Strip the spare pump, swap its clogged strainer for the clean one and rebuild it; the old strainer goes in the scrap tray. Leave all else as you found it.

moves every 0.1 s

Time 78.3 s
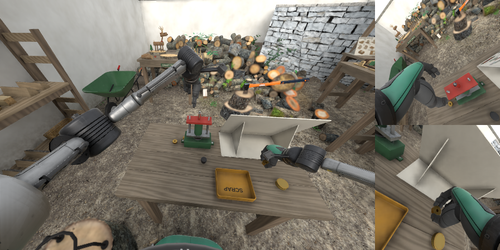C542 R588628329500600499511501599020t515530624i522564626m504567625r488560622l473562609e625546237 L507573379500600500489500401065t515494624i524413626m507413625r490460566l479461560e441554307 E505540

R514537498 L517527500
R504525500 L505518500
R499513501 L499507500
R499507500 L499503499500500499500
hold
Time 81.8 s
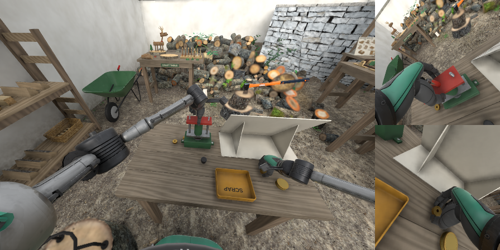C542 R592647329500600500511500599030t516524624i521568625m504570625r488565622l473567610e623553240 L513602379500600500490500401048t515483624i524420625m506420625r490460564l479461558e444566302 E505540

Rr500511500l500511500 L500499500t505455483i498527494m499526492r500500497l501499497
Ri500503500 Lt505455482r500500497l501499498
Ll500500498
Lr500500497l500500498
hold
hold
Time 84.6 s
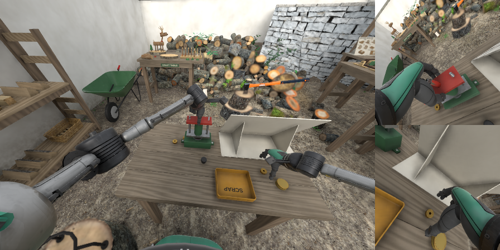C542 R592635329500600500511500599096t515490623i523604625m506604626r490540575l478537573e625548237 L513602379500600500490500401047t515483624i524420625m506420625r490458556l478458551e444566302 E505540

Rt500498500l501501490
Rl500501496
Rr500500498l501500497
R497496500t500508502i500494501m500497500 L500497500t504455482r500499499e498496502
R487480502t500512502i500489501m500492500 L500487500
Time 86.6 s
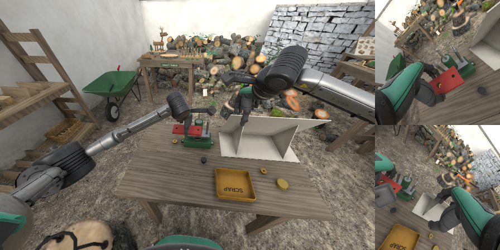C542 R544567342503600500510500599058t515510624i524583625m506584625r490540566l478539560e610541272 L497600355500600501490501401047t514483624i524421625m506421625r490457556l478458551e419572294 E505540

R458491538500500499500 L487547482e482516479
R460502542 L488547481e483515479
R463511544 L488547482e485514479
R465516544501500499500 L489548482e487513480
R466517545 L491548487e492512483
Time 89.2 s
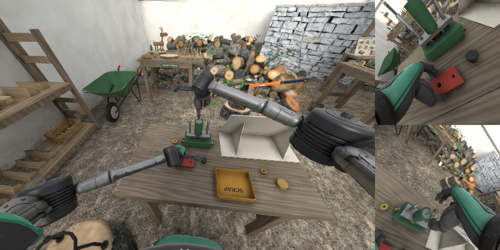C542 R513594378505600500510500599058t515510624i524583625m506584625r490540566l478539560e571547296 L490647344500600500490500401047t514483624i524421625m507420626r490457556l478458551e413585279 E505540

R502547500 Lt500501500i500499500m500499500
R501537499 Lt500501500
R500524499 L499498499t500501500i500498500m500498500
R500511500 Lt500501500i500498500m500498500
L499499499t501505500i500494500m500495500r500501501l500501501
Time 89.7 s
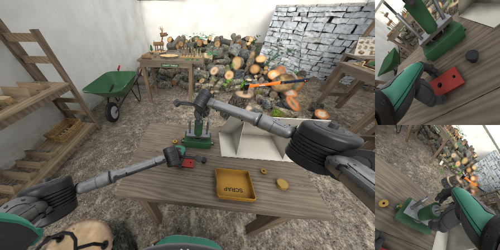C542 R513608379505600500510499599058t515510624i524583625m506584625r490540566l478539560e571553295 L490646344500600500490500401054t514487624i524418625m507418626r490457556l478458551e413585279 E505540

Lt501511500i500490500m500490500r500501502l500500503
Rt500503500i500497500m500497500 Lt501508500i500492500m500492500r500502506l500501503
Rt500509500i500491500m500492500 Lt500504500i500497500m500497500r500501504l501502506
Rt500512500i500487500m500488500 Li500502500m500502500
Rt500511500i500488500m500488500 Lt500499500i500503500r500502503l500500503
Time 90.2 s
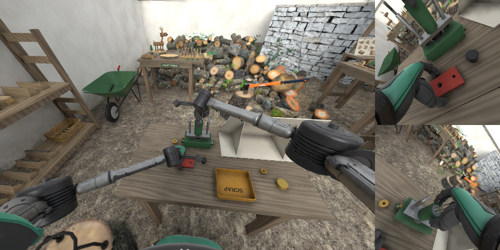C542 R513608379505600500510499599041t515518625i524574625m506575625r490540566l478539560e571553295 L490646344500600500490500401069t515495624i524411626m507411626r490459561l479461557e413585279 E505540

Rt500503500i499499500m500498500l500500499 L500499500r500502503l500500502
R500500499t501518496i499493499m500494498r500500498l501500498 Lr500501503l500500502
Rt503534489i498486496m499487494r500500497l501500497 Lr500500502
Rt504540485i498481495m499482493
Rt503537486i498480495m499481493r500500497l501500497 Lr500499501
Rt504540484i497477493m500478492r500500497 Lr500499501
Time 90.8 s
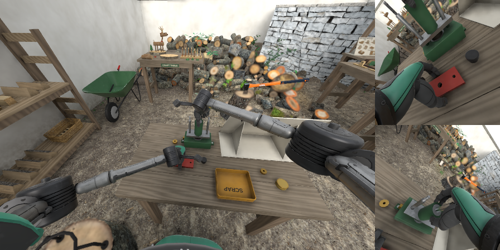C542 R513608378505600500510499599037t516522624i524573625m506574625r490540563l479539557e571554295 L490646344500600500490500401067t515494624i524412626m507412626r490461565l478461559e413585279 E505540

Rl501500498 L500497500r500499501
Rr500500497l500500498 L500489500
L500479500
Rt503540484i498478494r500500497l500500498 L500476500
L500478500
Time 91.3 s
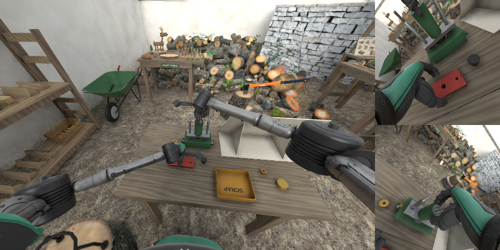C542 R513608378505600500510499599037t516522624i524573625m507574625r490540559l479539554e571553295 L489639344500600500490500401067t515494624i524412626m507412626r490460566l478461559e411584279 E505540

L500485500
Rr499501498l500501499 L500491500
L500496500
hold
Rr500501499l500501499
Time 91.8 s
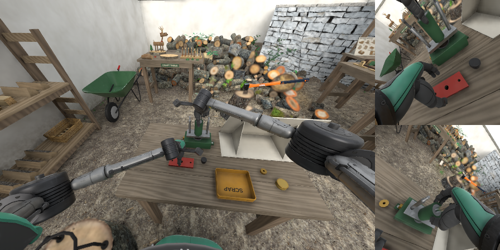C542 R513608378505600500510499599037t515522624i525573625m507574625r490541557l478541552e571553295 L489635344500600500490500401067t515494624i524412626m507412626r490460566l478461559e411583280 E505540

hold
hold
R500480500r500502499l500501499
R500461500e503487503
R500445501e504481504 L500499499
R500443498e502480504
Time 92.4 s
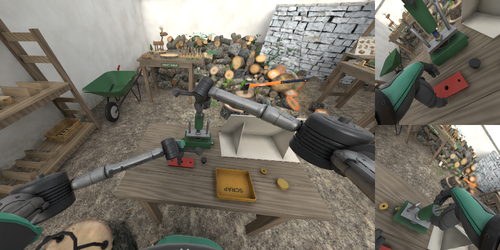C542 R513594378505600500510500599037t514522624i525573625m507574625r490543556l478542550e572549295 L489635344500600500490500401067t515494624i524412626m507412626r490460566l478461559e411583280 E505540

R500443498500500500500e500478504
R500446497e500477503
R499455486
R499464473
R499478458
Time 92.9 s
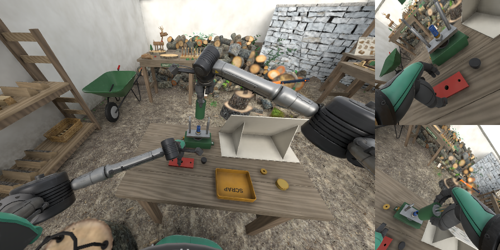C542 R513572371505600500510499599037t514522624i525573625m507574625r490543556l478542550e575540296 L490635344500600500490500401067t515494624i524412626m507412626r490460566l478461559e411583280 E505540

R499490448t506540484
R499498442
R500500442
R505505444
R511510448e524512486
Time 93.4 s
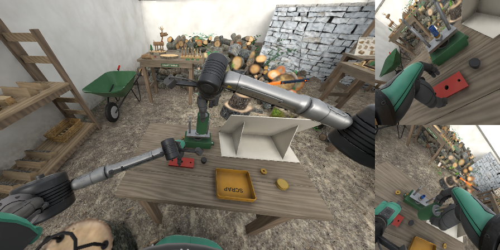C542 R514573344505600501510499599037t516521624i525573625m507574625r490543556l478542550e587542291 L490635344500600500490500401067t515494624i524412626m507412626r490460566l478461559e411583280 E505540

R522519457e530516480
R531527469e533516475
R539533484e537512470
R541536496
R542536504
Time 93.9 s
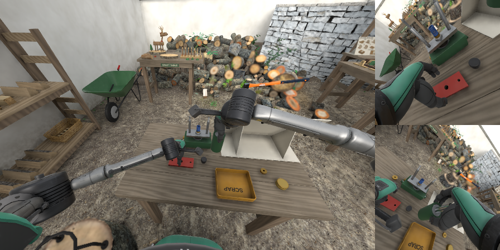C542 R530588334505600500510499599037t516521624i525573625m507574625r490543556l478542550e603548278 L489635344500600500490500401067t515494624i524412626m507412626r490460566l478461559e410583280 E505540

R542535507 L500499500
R542535508
R542535508
R541535508
R540536507 L501496501e500496503
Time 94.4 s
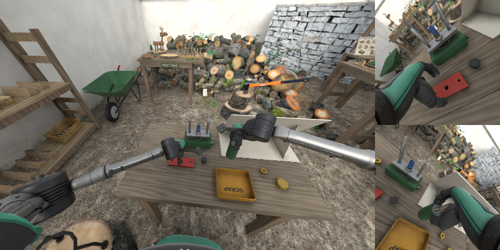C542 R551607338505600500510500599037t516521624i525573625m507574625r490543556l478542550e614551263 L489635344500600500490500401067t515494624i524412626m507412626r490460566l478461559e411583280 E505540

R532540506 L505479507500500501500e504492511
R522543504 L509459514501500502500e510488518
R510536502 L513448517501500502500e515487522
R503523501 L513446518500500502500
R499511500 L513446518500500503500
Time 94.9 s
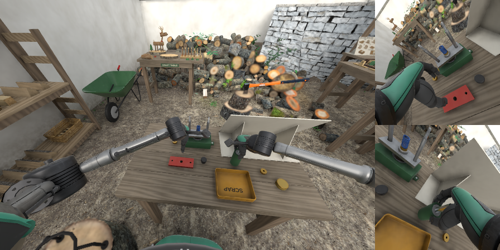C542 R559625340505600500510500599037t516521624i525573625m507574625r490543556l478542550e616555258 L494614351497600501490500401067t515494624i524412626m507412626r490460566l478461559e416578288 E505540

R498505499 L513446518500500503500
L513446519500501503500
R499498499 L514447520500501503500
L516449523501500503500e527472524
L520454526501500503500
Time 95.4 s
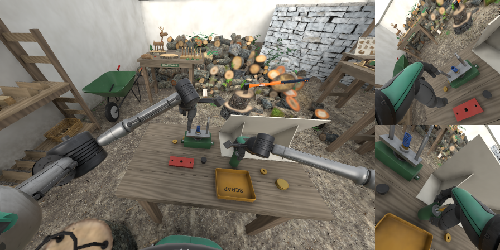C542 R559626340505600500510500599037t516521624i525573625m507574625r490543556l478542550e615556258 L502588362492600501489500401067t515494624i524412626m507412626r490460566l478461559e428567300 E505540

L524465534501500504500
R500497500 L528480538501500505500
L525504535501500505500
L520522527501500504500
L510526515
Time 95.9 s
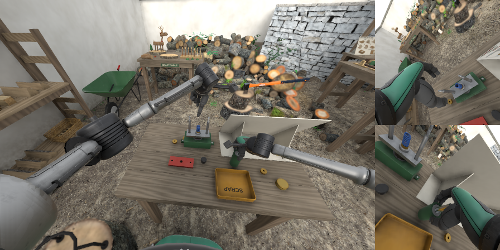C542 R559626340505600500510500599037t516521624i525573625m507574625r490543556l478542550e615556258 L513586378484599501489499401067t515494624i524412626m507412626r490460566l478461559e448556306 E505540

L503518506
L499510500
hold
hold
hold
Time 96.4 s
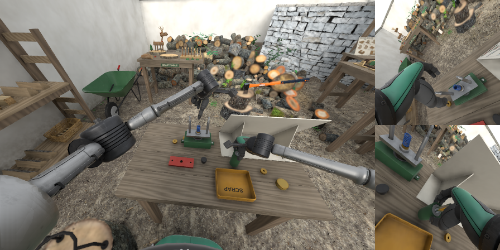C542 R559626340505600500510500599037t516521624i525573625m507574625r490543556l478542550e615556258 L514590379484599502489500401067t515494624i524412626m507412626r490460566l478461559e449558305 E505540

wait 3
Rt503541484m498479493 L499500499
hold
hold
L500499499
hold
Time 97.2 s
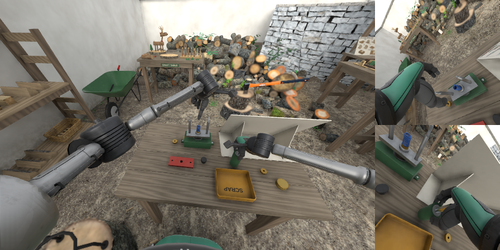C542 R559626340505600500510500599037t515521624i524573625m505574625r490543556l478542550e615556258 L513590379484599502489500401067t515494624i524412626m507412626r490460566l478461559e449558305 E505540

R500498499 L500501499
R500504498t504541483i497478494m500479492 L500515499
R501511498t503532489i498483496m500484495 L500532499
R501509498t501511498i499494499m500494499 L500542499
Rt500499500i500501500m500501500 L500543500e499514493
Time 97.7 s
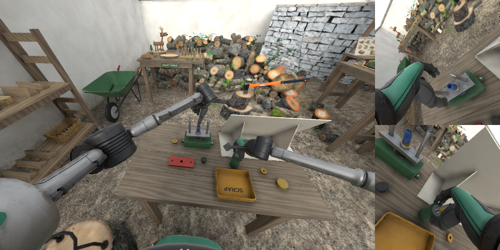C542 R559629340504600500510499599038t515520625i524573625m505574626r490543556l478542550e615557258 L514603379484599501489500401067t515494624i524412626m507412626r490460566l478461559e449562304 E505540

Rt500499500 L500542500e500512494
R500500499t500499500i500502500m500502500 L500542500
R500499499t500499500i500502500m500502500 L501542499
Rt500494500i500505500m500505500r500499501l500499501 L501540499
Rt500489500i500511500m500511500r500499502l501497503 L500532500
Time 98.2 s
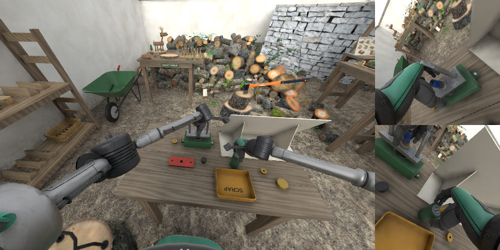C542 R559629339505600500510500599045t515517625i524577626m505578626r490543556l478542551e615557258 L514622379484599501489500401067t515494624i524412626m507412626r490460566l478461559e452569301 E505540

R500496500t500491500i500509500m501509500r500498506l500499504 L500523500t500498500i500502500m500503500
R500482500t500495500i500504500m501504500r500499504l501499503 L499511500t500492500i500508500m500509500
R500467500t500499500m501499500r500497504l501500506 L499504500t500488500i500512500m500512500
R499458499t500501500r500499505 Lt500489500i500512500m500512500
R499458499 Lt500490500i499498500m499499499
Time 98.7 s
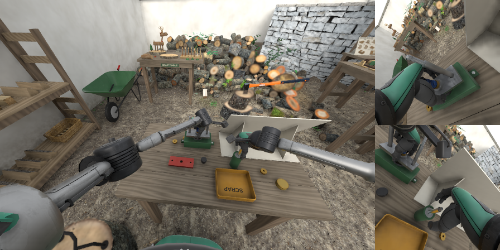C542 R559616339505600500511499599060t515509625i524584626m507584626r490540564l479539558e617553257 L514628379484599502489500401050t515485625i525420626m507420626r490460566l478461559e453570299 E505540

R499460499r500501503l500500502 Lt501494499i499504499m499505498
R499464499 Lt502475495i498513498m499514496r500500498l501500498
R500475500r500500501 Lt504461487i498525495m499525493r500500497
R500487500 Lt504457484i498527494m499526491l501500497
R500496500 Lt505455483i498528494m499528491r500500497
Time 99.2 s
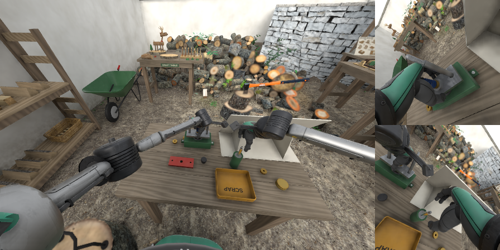C542 R559604339505600500510500599059t515510625i524584626m507584626r490540566l479539560e618549257 L514628379484599502489500401047t515483624i524420625m506420625r490460563l479461557e453570299 E505540

Lr500500497l500500498
R500499500 Ll500500498
R499499499 Lr500500497l500500498
hold
Lt504455482r500499497l500499498
hold
L500490499
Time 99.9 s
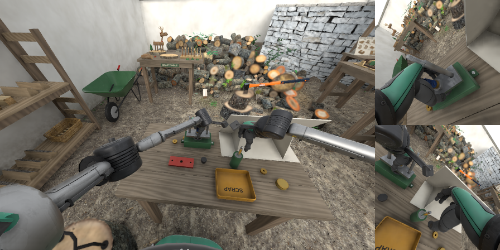C542 R559603339505600500510500599059t515510625i524584626m507584626r490540566l479539560e618549257 L514628379484599502489500401047t515483624i525420625m506420626r491459558l479460553e453570299 E505540

L500474499r499499498l500499498
L500458499
L500449499e491484509
L500446498e493482509
L500448499r500498500e495482508
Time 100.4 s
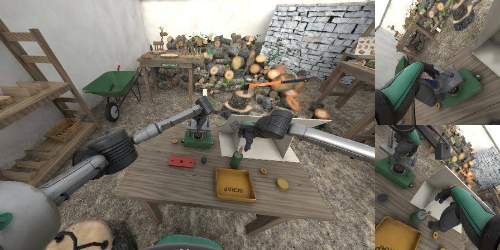C542 R559603339505600500510500599059t515510625i524584626m507584626r490540566l479539560e618549257 L514611379484599502489500401047t515483624i525420626m506420626r490458556l478459551e450565302 E505540

L501450499e497482507
L501451499e500482507
L494454496e493485506
L484460492e482490504
L470472487e467498501
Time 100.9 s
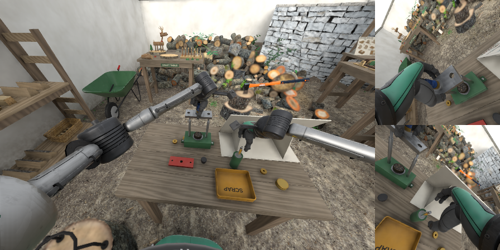C542 R559603339505600500510500599059t515510625i524584626m507584626r490540566l479539560e618549257 L511590377485599502489500401047t515483624i525421626m506421626r490457556l478459551e446559305 E505540

L458485484e457506496
L451498481e450512490
L449506479e449513485
R491491498 L452512479e451513481
R476477495500500499500 L454519480e453512478
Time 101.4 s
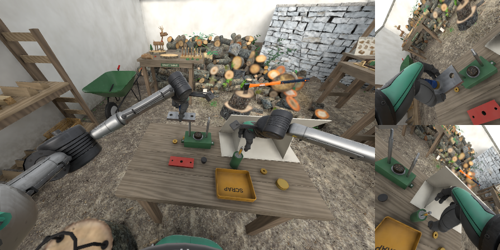C542 R558603339505600500510500599059t515510625i524584626m507584626r490540566l479539560e618549257 L489589368485599502489501401047t515484624i525421626m506421626r490457556l478459551e423563300 E505540

R462464494500500498500 L456524481
R456461496 L456527482
R455464504500500498500 L458530483
R456470515499500497500 L460531484
R459477528499500497500 L465528485
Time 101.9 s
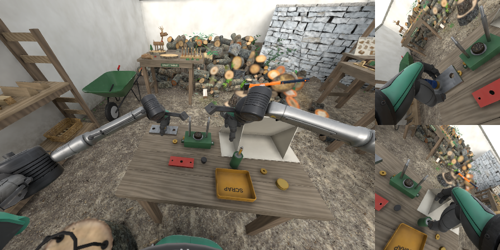C542 R538586340508600500511500599059t515510625i524584626m507584626r490540566l479539560e607547275 L468604360484599502489500401047t515484624i525421626m506421626r490457556l478459551e403568287 E505540

R462485538499500497500 L470523487
R466492545500500497500 L478517490m499525491l500499500
R469497548501500496500 L484512493
R472499549501500497500 L490506495
R473500550501500497500 L494503496
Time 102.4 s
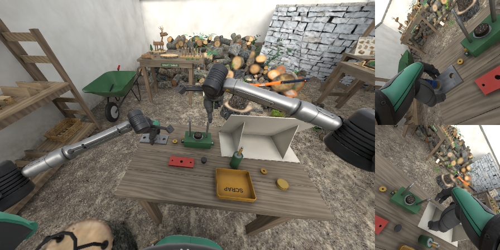C542 R521582362514599498511501599059t515510625i524584626m507584626r490540566l479539560e584544292 L457613355484599502489500401047t515484624i525421626m506421626r490457556l478458551e394568278 E505540

R476508545501500497500 L497500498
R480522536
R488528524501500499500 L499498499
R496523511
R501513503
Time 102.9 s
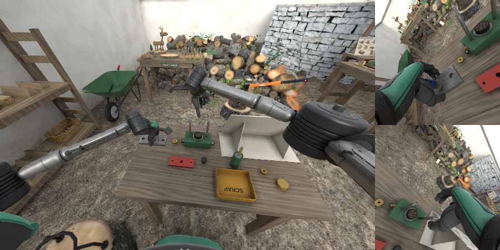C542 R512590378518598497511501599059t515510625i524584626m507584626r490540566l479539560e566544297 L456614355484599502489500401047t515484624i525421626m506421626r490457556l478458551e393568277 E505540

hold
R502502499 L501497499
hold
R500500500
hold
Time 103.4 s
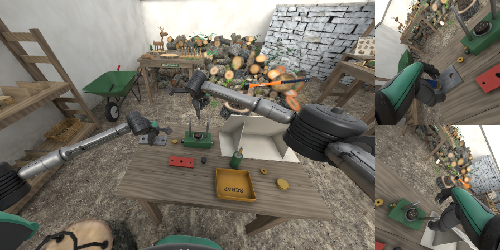C542 R513592378517598498511500599059t515510625i524584626m507584626r490540566l479539560e567545297 L456614355484599502489500401047t515484624i525421626m506421626r490457556l478458551e393568277 E505540

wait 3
L501497499
hold
hold
R501518499
R501536499
R501548499 L501497500
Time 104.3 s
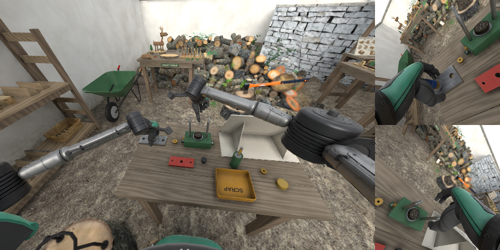C542 R513598378517598498511500599059t515510625i524584626m507584626r490540566l479539560e566548297 L456614355484599502489500401047t515484624i525421626m506421626r490457556l478458551e393568277 E505540

R500546500
R500547500
R500546499500499500500
R500546499
R501544499e488521494
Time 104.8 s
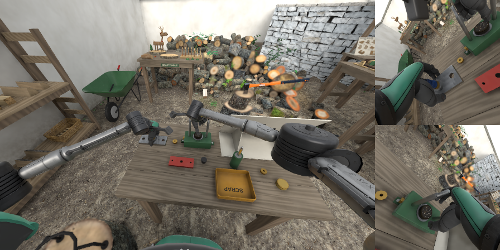C542 R513622378517598498510500600059t515510625i524584626m507584626r490540566l479539560e562557295 L456614355484599502489500401047t515484624i525421626m506421626r490457556l478458551e393568277 E505540

R501536499
R501524499
R500511499
hold
hold
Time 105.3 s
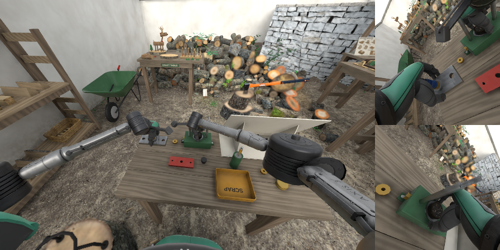C542 R513633378517598498510500600059t515510625i524584626m507584626r490540566l479539560e559562293 L456614355484599502489500401047t515484624i525421626m506421626r490457556l478458551e393568277 E505540

Rt500502500i499498500m500497500
R501499500t500507500i499492500m500491500
Rt500511500i500488500m500487500
Rt500511500i500488500m500488500
Rt500501500i500499500m500497499
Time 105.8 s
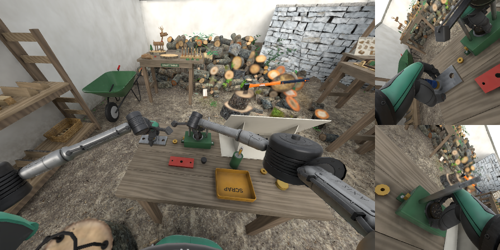C542 R513633378517598498510500600043t515516625i524575626m507574627r490540566l479539560e559562293 L456614355484599502489500401047t515484624i525421626m506421626r490457556l478458551e393568277 E505540

Rt500506499i499499499m500497498r500500499l500500499
Rt500509498i499498499m500496498r500500497l500500497
Rt500513498i500494499m499493498
Ri500493499m499492498r500500497
Rt500513498i500492499m500491498r500500497l501501498
Rt501514498l501501498
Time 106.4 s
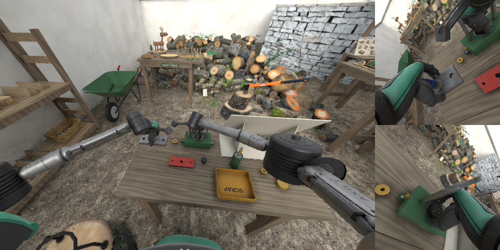C542 R513633378517598498510500600042t515518624i524575625m506575626r490540561l479540556e559562293 L456614355484599502489500401047t515484624i525421626m506421626r490457556l478458551e393568277 E505540

Rt501516497i499491499m500490498r500500497l501501498
R500489499t501517497r500500497l500500498
R500471498 Lt503454482i496526493m500525492
R500455499m500490497r500501498l500500498
R500450499t501516497l500501498
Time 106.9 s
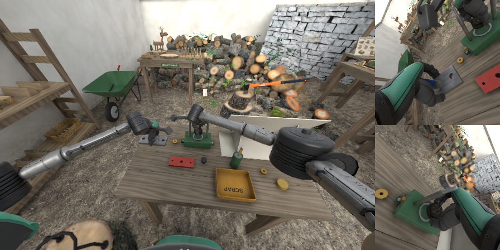C542 R513624378517598498510500600041t515518624i524574626m506574626r491540558l479540553e562558294 L456614355484599502489500401047t514484624i523421626m507421626r490457556l478458551e393568277 E505540

R500450499t501517497r499501498
R500450500r499501499
R499451500l500501499e505482504
R500451499r500502499e505483503
R502451495
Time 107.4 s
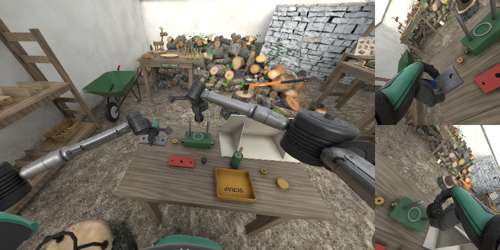C542 R513597378517598498510500600041t515518624i524574626m507574626r490542556l478542551e566549297 L456614355484599502489500401047t513484624i523422626m507421626r490457556l478458551e393568277 E505540

R506449489500501500500
R512461479500503500500
R519484466500504500500
R524508458499504500500 Lt506454482
R525522457499505500500
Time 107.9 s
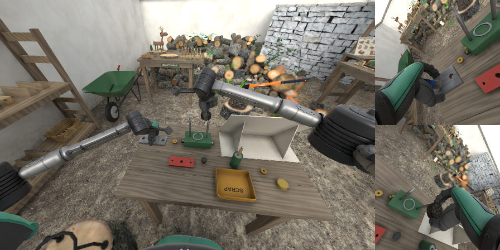C542 R521587364517598498515499599041t515518625i524574626m507574626r490543556l478542551e579544294 L456614355484599502489500401047t513484624i523422626m507421626r490457556l478458551e393568277 E505540

R525530458499505500500
R524533459500505499500e530519481
R523534459499505499500
R522534460499505500500
R522534461499505500500
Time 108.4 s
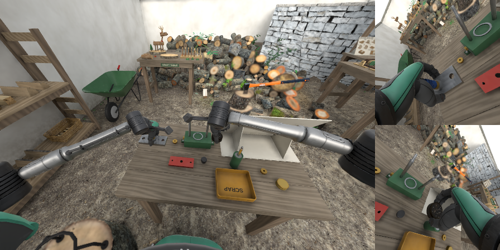C542 R532603344517598496523500597041t515518625i524574626m507574626r490543556l478542551e594552284 L456614355484599502489500401047t513484624i523421625m507421626r490457556l478458551e393568277 E505540

R523534460500504500500
R523533460500504500500
R523533460499504500500
R522533461499505500500
R522533461500505499500
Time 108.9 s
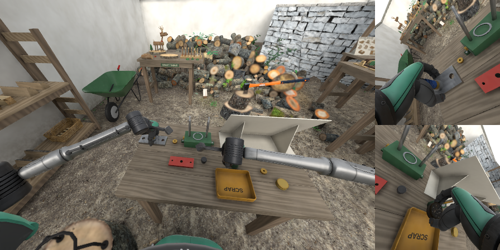C542 R543620325516599495531500595041t515518625i524574626m507574626r490543556l478542551e605557272 L456614355484599502489500401047t513484624i523421625m507421626r490457556l478458551e393568277 E505540

R521530464500504499500
R518525469500503500500 Lt507454482
R513519476499502500500
R509513483499502500500
R506508489
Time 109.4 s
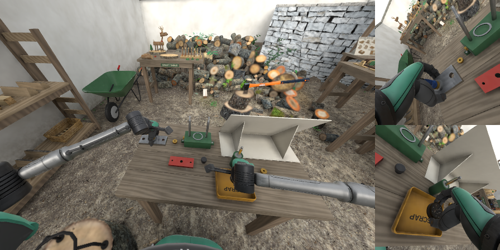C542 R550631312517598494535500594041t515518625i524574626m507574626r490543556l478542551e611560263 L456614355484599502489500401047t516484624i523421625m507422626r490457556l478458551e393568277 E505540

R504505494500501500500
R502502496
R501501498
hold
R500500499
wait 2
